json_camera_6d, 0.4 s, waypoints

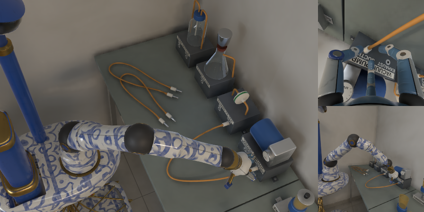R 352 242 1518, 53 26 81, -43 -73 52, 40, tips 0 -28 147, 25 14 147, -23 14 147. Base. Camera 1440, 4 -57 -82
{"arm": {"position": [0.352, 0.242, 1.518], "rotation": [-0.730, 0.627, 0.272, -0.434, -0.733, 0.524], "gripper": 0.040, "thumb": [0.000, -0.028, 0.147], "index": [0.025, 0.014, 0.147], "middle": [-0.023, 0.014, 0.147]}, "base": [0.000, 0.000, 0.000]}

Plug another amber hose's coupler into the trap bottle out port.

{"arm": {"position": [0.251, 0.160, 1.544], "rotation": [-0.928, 0.266, 0.261, -0.092, -0.842, 0.531], "gripper": 0.039, "thumb": [0.000, -0.027, 0.147], "index": [0.024, 0.014, 0.147], "middle": [-0.023, 0.014, 0.147]}, "base": [0.000, 0.000, 0.000]}
